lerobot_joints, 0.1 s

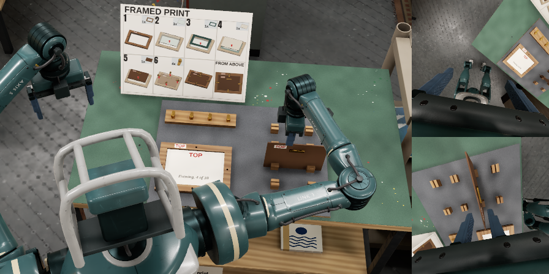R joints 82 101 -76 102 -87 96 -62, 310 -549 171, -1 0 -100, -90 44 1, 30. L joints 123 12 -79 72 -62 115 -111, 415 28 441, 0 0 -100, 0 -100 0, 110. Torso joints 426. Base. Camera -490 67 1484, 54 -24 -80, -38 -93 2
{"right_j1.pos": 81.8, "right_j2.pos": 100.8, "right_j3.pos": -76.3, "right_j4.pos": 101.9, "right_j5.pos": -87.2, "right_j6.pos": 95.7, "right_j7.pos": -62.5, "right_grip.pos": 28, "left_j1.pos": 123.2, "left_j2.pos": 11.7, "left_j3.pos": -78.8, "left_j4.pos": 71.5, "left_j5.pos": -62.1, "left_j6.pos": 115.3, "left_j7.pos": -110.5, "left_grip.pos": 100, "t1.pos": 425.5, "forward.pos": 0.0, "left.pos": 0.0, "turn_left.pos": 0.0}

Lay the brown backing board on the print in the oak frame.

{"right_j1.pos": 81.7, "right_j2.pos": 101.9, "right_j3.pos": -76.3, "right_j4.pos": 101.6, "right_j5.pos": -87.4, "right_j6.pos": 95.0, "right_j7.pos": -63.9, "right_grip.pos": 28, "left_j1.pos": 123.2, "left_j2.pos": 11.7, "left_j3.pos": -78.8, "left_j4.pos": 71.5, "left_j5.pos": -62.1, "left_j6.pos": 115.3, "left_j7.pos": -110.5, "left_grip.pos": 100, "t1.pos": 425.5, "forward.pos": -0.1, "left.pos": 0.1, "turn_left.pos": 0.0}
